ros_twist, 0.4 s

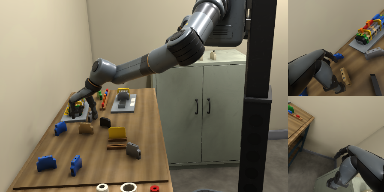R 418 -480 172, 0 -1 -100, 100 0 0, 47, tips 16 3 123, 27 89 125, 6 44 75, -13 40 67. L 533 434 89, 0 0 -100, -96 -27 0, 48, tips 16 -2 124, 27 -90 125, 6 -43 75, -13 -40 66. Base. Camera -106 1371 546, 35 -88 -33, -93 -35 -5

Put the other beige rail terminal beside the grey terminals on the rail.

right_twist: {linear: {x: 0.000, y: 0.000, z: 0.000}, angular: {x: 0.00, y: 0.00, z: 0.00}}
right_gripper: {position: 0.047}
right_thumb: {thumb_x: 0.000, thumb_y: 0.000, thumb_z: 0.000}
right_index: {index_x: 0.000, index_y: 0.000, index_z: 0.000}
right_middle: {middle_x: 0.000, middle_y: 0.000, middle_z: 0.000}
right_ring: {ring_x: 0.000, ring_y: 0.000, ring_z: 0.000}
left_twist: {linear: {x: -0.002, y: -0.001, z: -0.012}, angular: {x: 0.00, y: 0.00, z: 0.00}}
left_gripper: {position: 0.047}
left_thumb: {thumb_x: 0.000, thumb_y: -0.002, thumb_z: 0.000}
left_index: {index_x: -0.002, index_y: 0.005, index_z: 0.000}
left_middle: {middle_x: 0.000, middle_y: 0.000, middle_z: 0.000}
left_ring: {ring_x: 0.000, ring_y: 0.000, ring_z: 0.000}
cmd_vel: {linear: {x: 0.000, y: 0.000}, angular: {z: 0.000}}
